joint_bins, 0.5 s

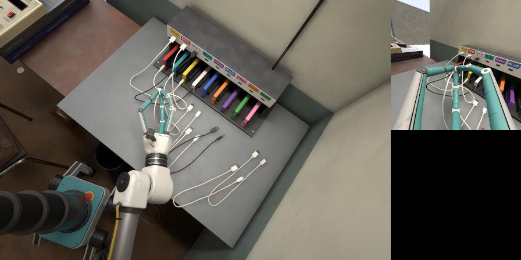R joints -37 31 11 129 77 -11 65, 480 -301 155, 93 34 -11, 28 -89 -35, 5, tips 0 -10 199, 7 4 198, -8 5 199. Torso joints 464. Base. Camera 180 -464 841, 32 3 -95, 33 -94 8

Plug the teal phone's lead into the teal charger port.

170 75 139 106 88 109 188 0 128 128 128 128 128 128 128 128 128 128 128 128 128
